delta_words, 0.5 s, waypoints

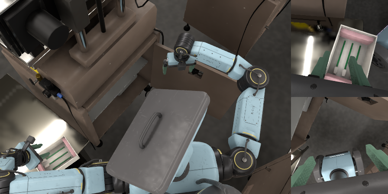R 180 1176 656, 0 100 0, 99 0 12, 110. L -415 1295 311, 32 85 42, 70 9 -71, 41. Camera 1995, 3 91 40, 100 -3 0

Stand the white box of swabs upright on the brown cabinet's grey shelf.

L left 61 up 11 near 15 tipnear 10 cw 7 tipleft 4
